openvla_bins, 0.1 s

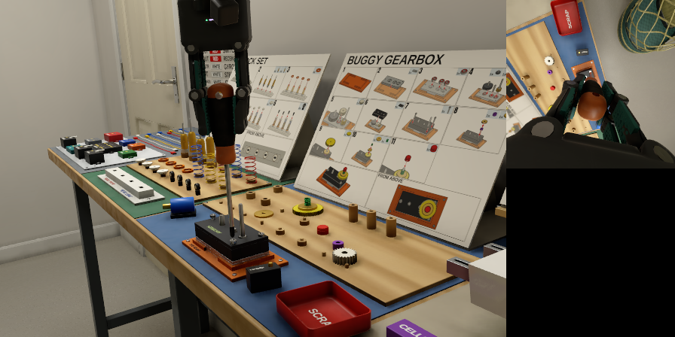R -38 -65 644, 6 97 24, -99 4 10, 30. Camera 291, -6 -97 -24

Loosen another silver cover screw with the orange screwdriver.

128 128 128 131 166 137 48
